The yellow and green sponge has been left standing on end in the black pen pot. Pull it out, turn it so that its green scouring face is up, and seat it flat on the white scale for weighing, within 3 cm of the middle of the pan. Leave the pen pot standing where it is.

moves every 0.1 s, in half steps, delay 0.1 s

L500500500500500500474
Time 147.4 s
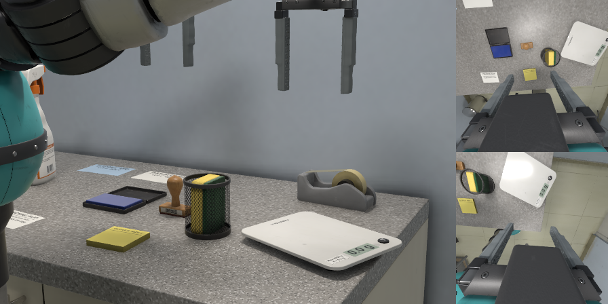C513 R530528455500600500586500449080e534478388 L474521515500600501586500449080e409473502

L503506497
L508518494500500500464
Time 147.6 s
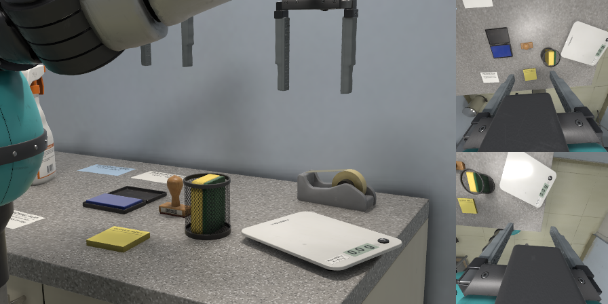C513 R530528455500600500586500449080e534478389 L474521515501600501586500450072e409473502

L515538487
L524558479
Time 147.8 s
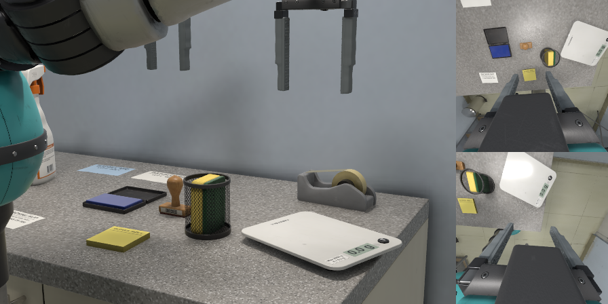C513 R530528455500600500586500449080e534478389 L476524514501600501586500450054e409473502

L532574473
L538582470
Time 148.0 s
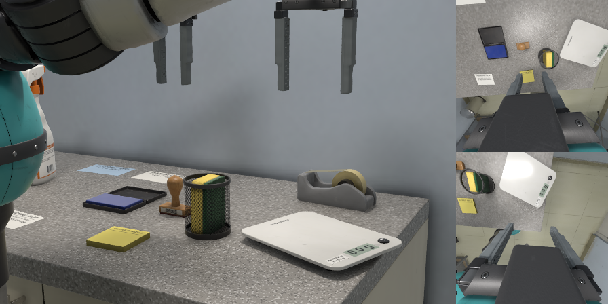C513 R530528455500600500586500449080e534478388 L478531512500600501586500450040e411476503

L538586470
L537586469
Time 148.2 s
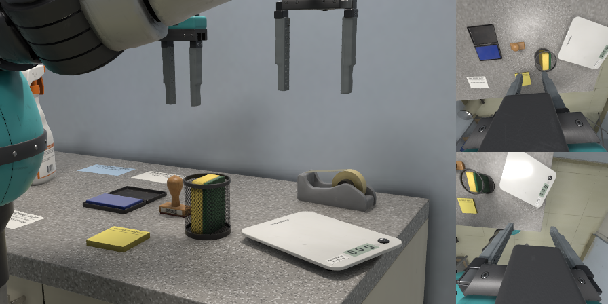C513 R530528455500600500586500449080e534478388 L483540509500600501586500450040e414480503

L535582470
L532576473500498500500
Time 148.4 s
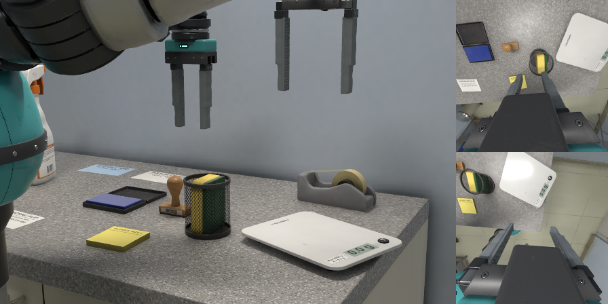C513 R530528455500600500586500449080e534478388 L487549505500600501586500449040e418485502

L526560478
L518542484
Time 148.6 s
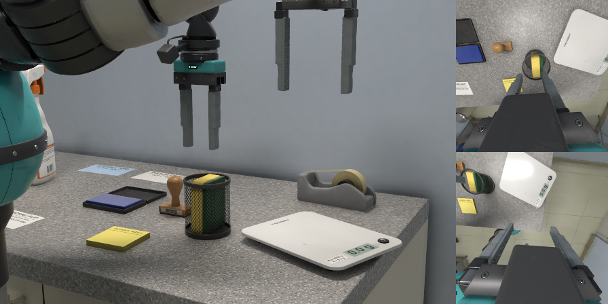C513 R530528455500600500586500449080e534478388 L490557503500600500587500450040e422489501

L510522494
hold
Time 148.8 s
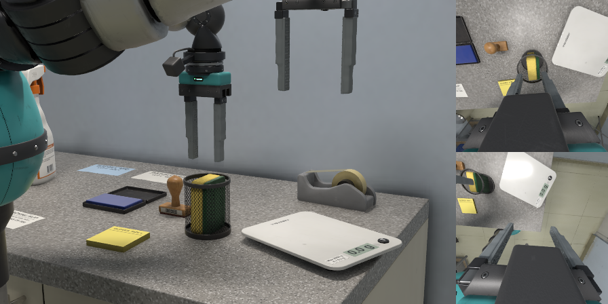C513 R530528455500600500586500449080e534478388 L492561501500600500587500450040e424492500

hold
L500500500
L502508499
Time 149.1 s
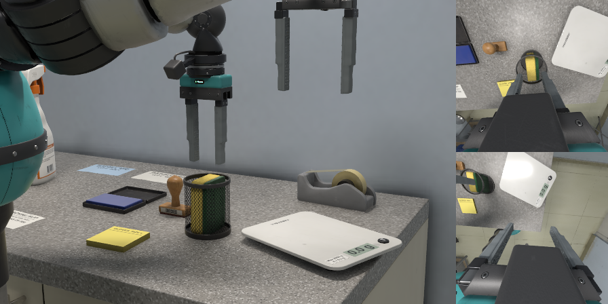C513 R530528455500600500586500449080e534478388 L492562501500600500587500450040e425493500

L500520497498502501500
L500532497
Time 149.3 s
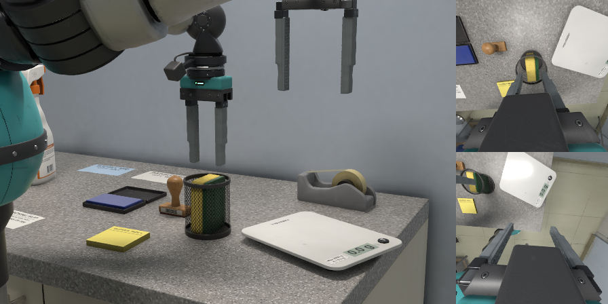C513 R530528455500600500586500449080e534478388 L492563501500600500587500450040e425493500

L502540499
L500544500
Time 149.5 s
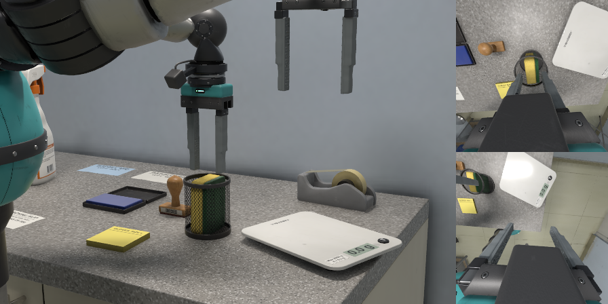C513 R530528455500600500586500449080e534478388 L492566501500600500586500450040e425495500

L500542500e503514497
L499534498
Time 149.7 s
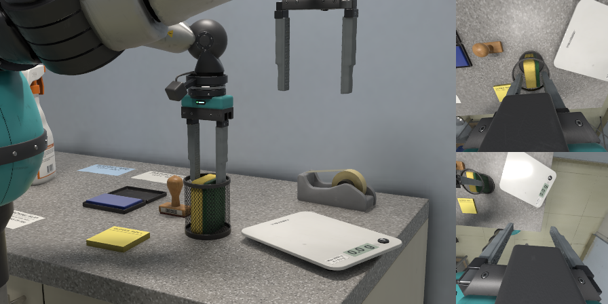C513 R530528455500600500586500449080e534478388 L492571501500600500586500450040e426498500

L500522500
hold
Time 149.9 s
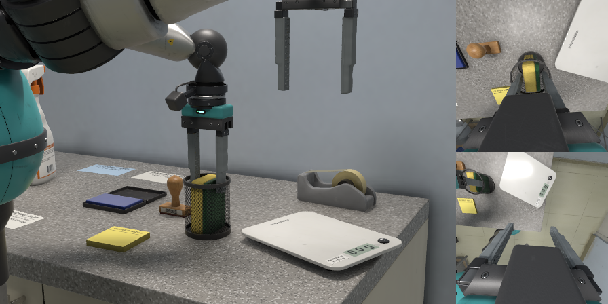C513 R530528455500600500586500449080e534478388 L492575501500600500586500449040e426499499

L500504500
L500500500499500498480
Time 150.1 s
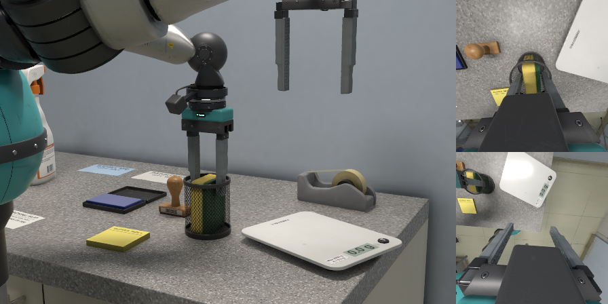C513 R530528455500600500586500449080e534478388 L492575501500600500586500449040e427499499

hold
L500500500500500500500
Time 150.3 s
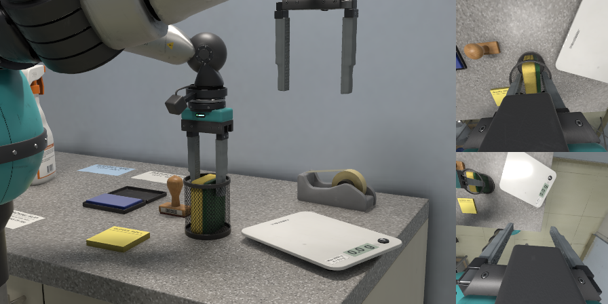C513 R530528455500600500586500449080e534478388 L492575501500600499586500450036e426499499

hold
hold
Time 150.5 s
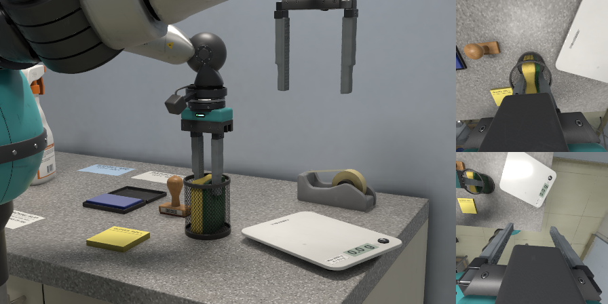C513 R530528455500600500586500449080e534478388 L492575501500600499586500449022e426499499

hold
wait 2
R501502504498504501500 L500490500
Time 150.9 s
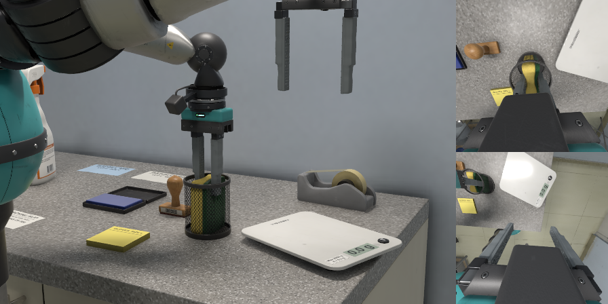C513 R530528455500600500586500449080e534478388 L492575501500600500586500449022e426499499

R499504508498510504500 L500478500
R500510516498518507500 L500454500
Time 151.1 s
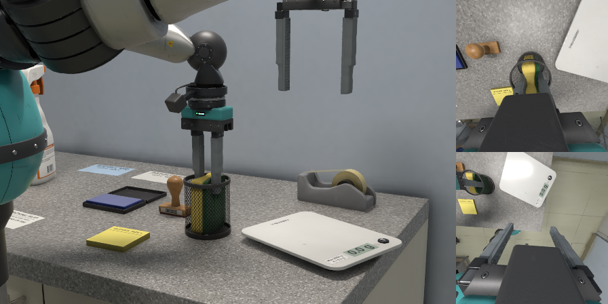C513 R531528456500600500585500447080e534478389 L492574501500600500586500449024e426499499

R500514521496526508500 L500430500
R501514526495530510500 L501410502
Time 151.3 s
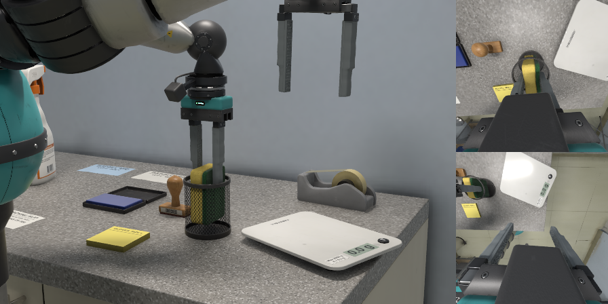C513 R531530457497600499581502441080e534478391 L492568501500600500586500449030e426497500

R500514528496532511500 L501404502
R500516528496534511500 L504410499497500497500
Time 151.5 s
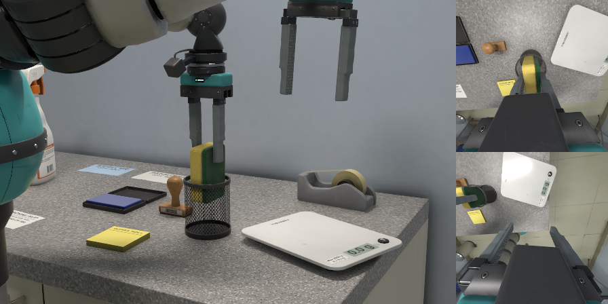C513 R531531460494600498575503434080e534478394 L492561501500600500586500449031e425492500

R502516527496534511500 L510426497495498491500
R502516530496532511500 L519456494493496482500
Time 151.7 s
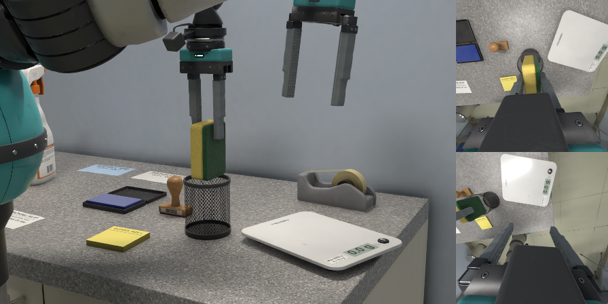C513 R531533463488599497564505423080e534478397 L493549500502600499586497450032e424487499

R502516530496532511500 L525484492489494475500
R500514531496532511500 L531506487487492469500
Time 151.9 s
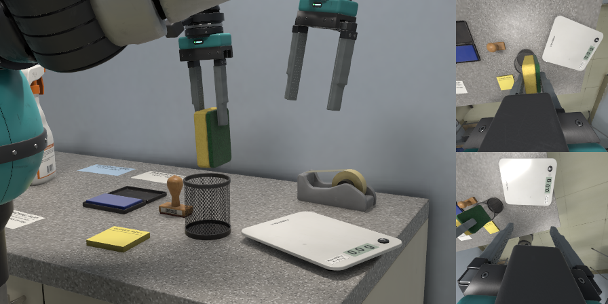C513 R531535466484599497554507416080e534478400 L495545500509599496587490451032e422485500

R500514531496534511500 L534512487486492468500
R502514530496534511500 L535514489486492468500
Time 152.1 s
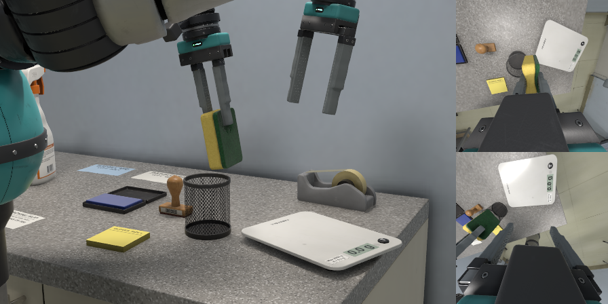C513 R531536470479598498542507410080e534479404 L498546498521597491586477455022e419487502

R500516528496532511500 L535512489486492465500
R500516528496532511500e495504525 L534512487486492465500
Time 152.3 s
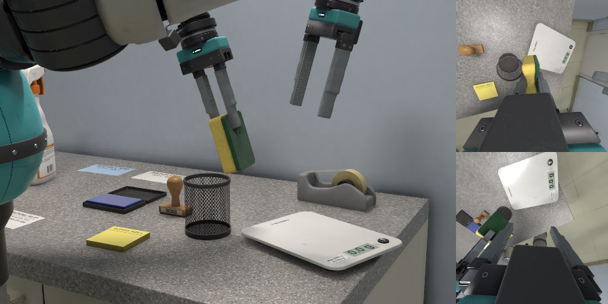C513 R531538472476597499533507406080e533480406 L501547498530595488585468458022e416490504

R502514530496532511500 L532512488487492466500e468534514
R503512531496532511500 L533512490486492468500e475534511
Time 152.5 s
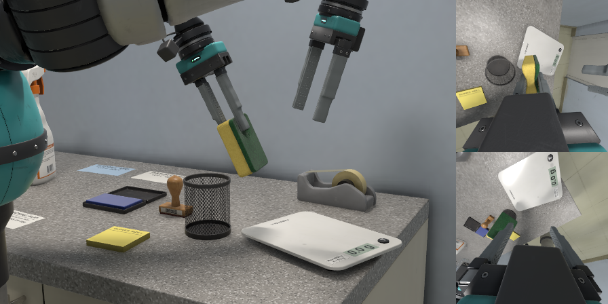C513 R531540476471596501518506402080e533481409 L506549496545588483580452463022e412494506

R502516530496532511500 L535510489486492468500
R502516530496534511500 L534510487486492465500
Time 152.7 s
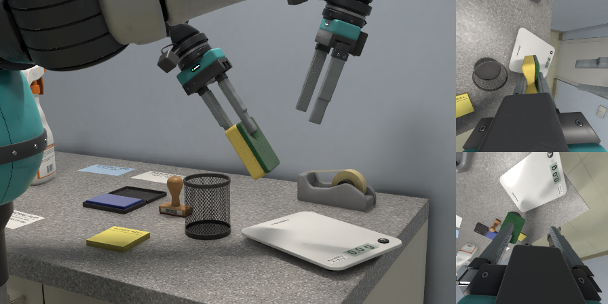C513 R532541478468595503509506401080e532481412 L508550495553583481576444467022e409498507

R502514530496532511500 L532510488486492465500
R502514530496530511500 L531508490486492465500
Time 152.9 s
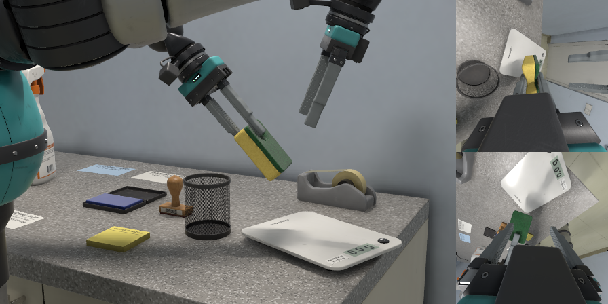C513 R532543482464593506493504400080e532483414 L513551493566572478567430474022e406503508

R502514527495528510500 L532508491487492466500
R503510519498522507500 L529508488487494469500
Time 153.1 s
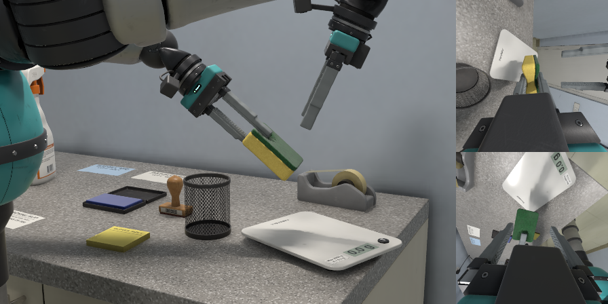C513 R532544486461592509482502402080e532485417 L516552492576561477558421479022e404508508

R502506512498512504500 L526506491488494471500
R501502504498506501500 L519504494491494477500
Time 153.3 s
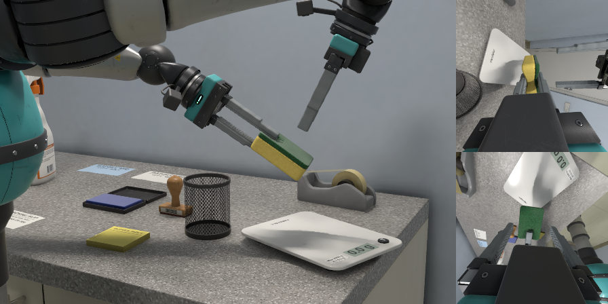C513 R532545487459591511475500403080e531486418 L520552491582551476549414485022e403514508

R500500503500502500500 L512504498496496485500
L506500500496498493500
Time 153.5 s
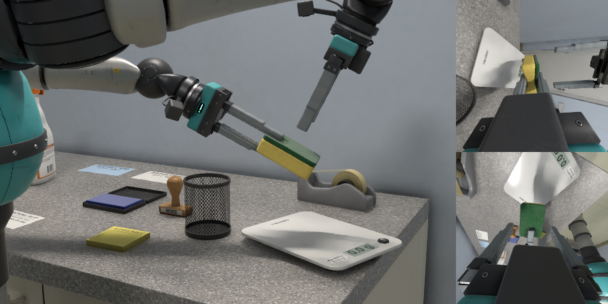C513 R532546488459591511474499404080e531486419 L521553491587544476542410488022e402519507

hold
L500500500500500500500
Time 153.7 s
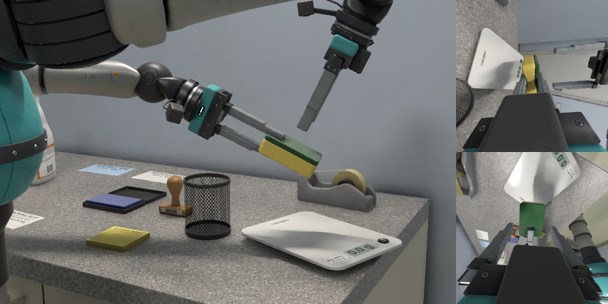C513 R532545488459591511474500404080e531486419 L522553491588542476541409489022e402520506

hold
hold
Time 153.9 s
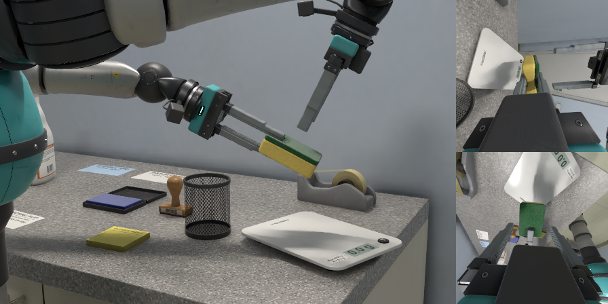C513 R532545488459591511474500403080e531486419 L522553491587542476541409489022e402521506

R496508501
R491516502
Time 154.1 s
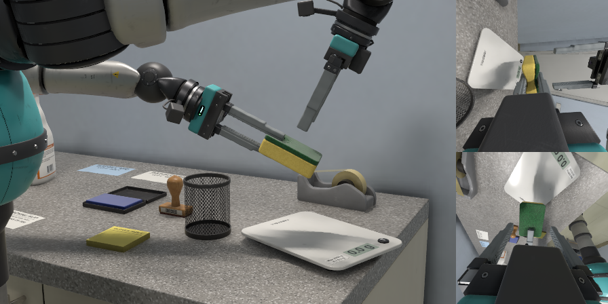C513 R532546488459591511474500403080e531486419 L522553491587542476541409489022e402520506

R487530503
R484540503501500502500
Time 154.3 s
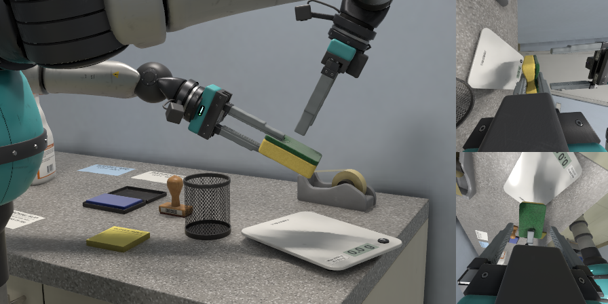C513 R531547488459591511474500403080e531487419 L522553491587542476541409489022e402520506

R481542506
R482538507
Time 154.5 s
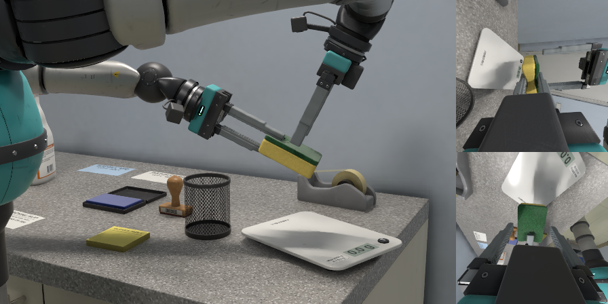C513 R529553489459590512474500403080e532488419 L522553491587542476541409489022e402520506

R485530504
R491520502
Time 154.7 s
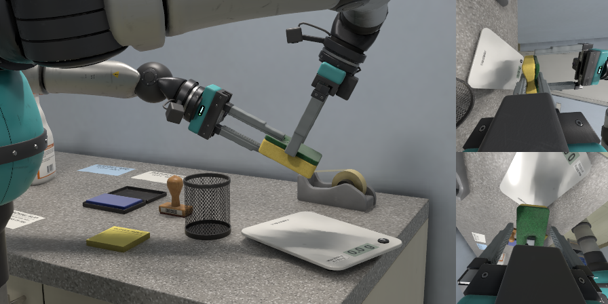C513 R527556489459590512474500403080e532490419 L522553491587542476541409489022e402520506

R497510500
hold
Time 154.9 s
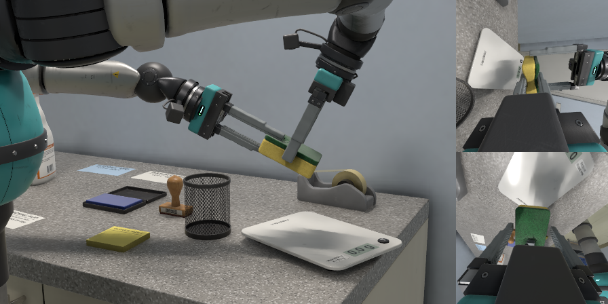C513 R527558489459590512474500403080e532491419 L522553491587542476541409489022e402520506

hold
R500498500498500501474
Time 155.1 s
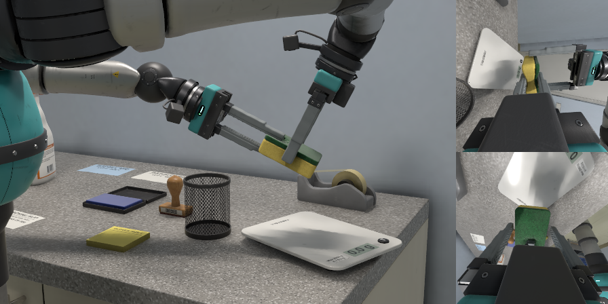C513 R527558489459590512474501403080e532491419 L522553491587542476541409489022e402520506

hold
hold
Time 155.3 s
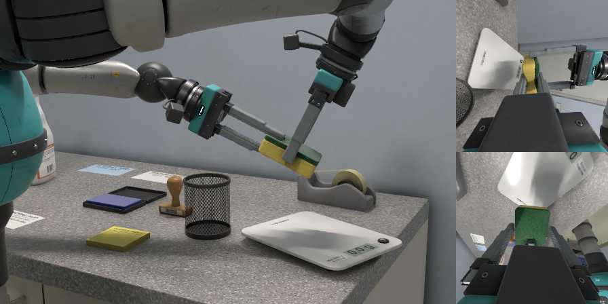C513 R527558489458590511474500403071e532491419 L522553491587542476541409489022e402520506

hold
hold
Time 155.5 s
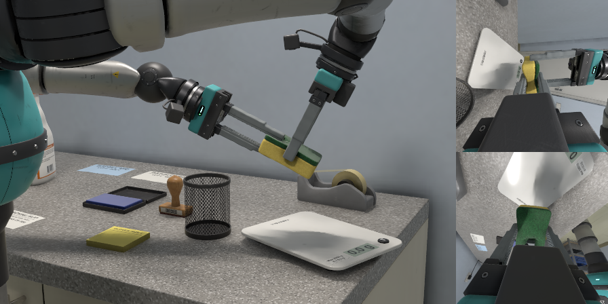C513 R527558489458590511474500403055e532491419 L522553491587542476541409489022e402520506

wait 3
L500500500500500500521
hold
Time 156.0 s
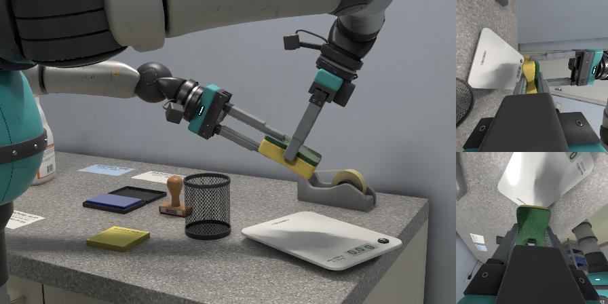C513 R527558489458590511474500403055e532491419 L522553491587542476541409489022e402520506

hold
hold
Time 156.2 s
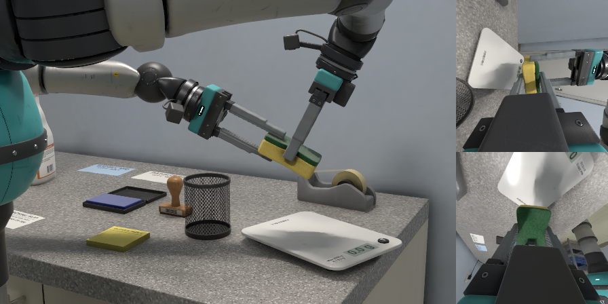C513 R527558489458590511474500403055e532491419 L522553491587542476541409489036e402520506

hold
hold
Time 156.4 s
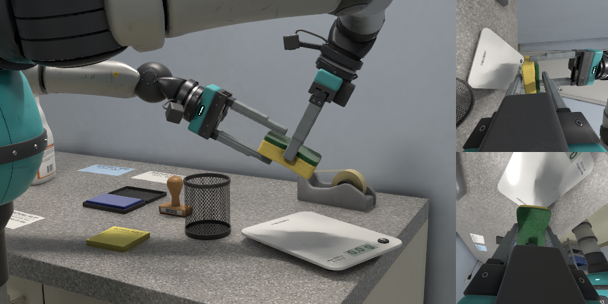C513 R527558489458590511474500403055e532491419 L522553491587542476541409489043e402520506

L494498500500500500507
L484492503
R500504500500500497500 L467482510500500500522
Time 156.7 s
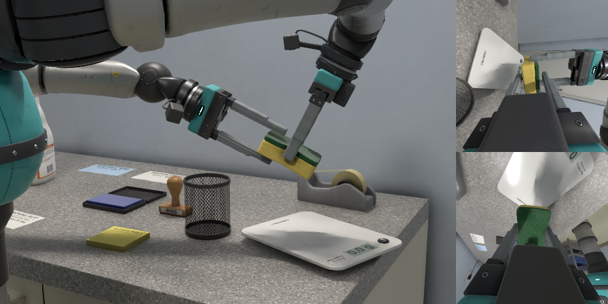C513 R527558489458590511474500403055e532491419 L521553491587542476541409489044e401520506

R503510500500500494500 L445472515
R509522498498500488500 L426464521500500500521
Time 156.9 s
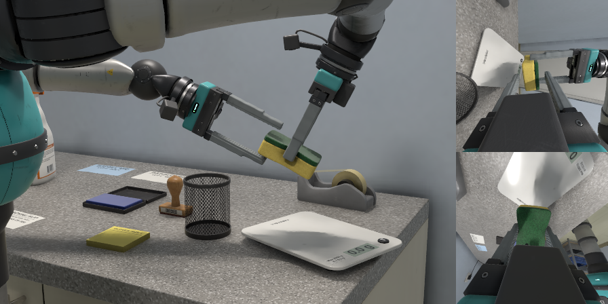C513 R527559489459590511474500403055e532491419 L518551492587542476541409489059e398519507

R513538494493500480500e495492507 L416458521
R518550493492500472500e495492510 L420460520
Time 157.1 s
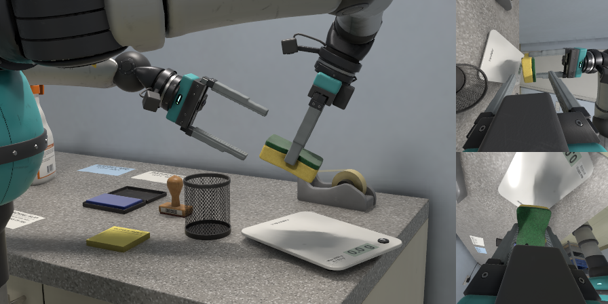C513 R528561489462592511474500403055e532491419 L510547494587542476541409489075e390517509

R525556492491500468500e493494511 L429464518
R526560491490502467500e494506515 L448472513
